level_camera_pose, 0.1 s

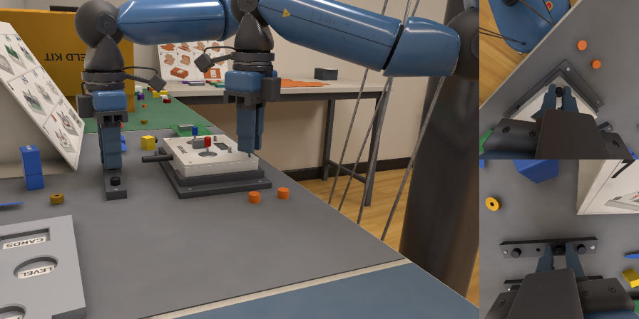R -222 205 636, 0 100 0, -48 0 88, 25. L 22 168 626, 0 100 0, -52 0 -85, 14. Base. Camera 238, 1 30 95, 100 -3 0
R445551409500600500452500588025 L505542407500600500448500415014 B500500500

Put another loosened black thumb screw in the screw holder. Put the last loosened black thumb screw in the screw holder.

R445545410 L506542407500600500448500415008
